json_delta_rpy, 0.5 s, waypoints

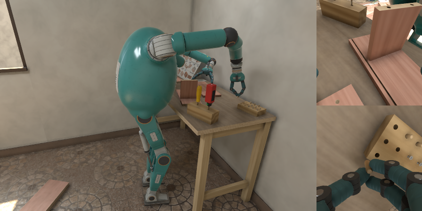R 568 -77 865, 17 -12 -98, 81 -54 21, 0, tips 0 -8 145, 12 8 147, -12 2 144. L 419 186 891, -58 -70 -42, -79 61 7, 126, tips 0 75 145, 12 -74 146, -12 -74 147. Base. Camera -177 -1192 1325, 16 90 -41, 98 -17 1

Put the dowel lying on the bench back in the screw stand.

{"right": {"position": {"x": 17.3, "y": -23.9, "z": -16.1}, "rotation": {"roll": 2.8, "pitch": 3.0, "yaw": -6.3}, "thumb": {"thumb_x": 0.0, "thumb_y": 6.7, "thumb_z": -3.1}, "index": {"index_x": 0.0, "index_y": -11.3, "index_z": -4.9}, "middle": {"middle_x": 0.0, "middle_y": -1.6, "middle_z": -0.7}}, "left": {"position": {"x": -0.5, "y": 0.2, "z": -0.7}, "rotation": {"roll": 0.0, "pitch": 0.1, "yaw": 0.0}, "thumb": {"thumb_x": 0.0, "thumb_y": -0.3, "thumb_z": 0.7}, "index": {"index_x": 0.0, "index_y": -0.1, "index_z": -0.1}, "middle": {"middle_x": 0.0, "middle_y": 0.9, "middle_z": 0.0}}}
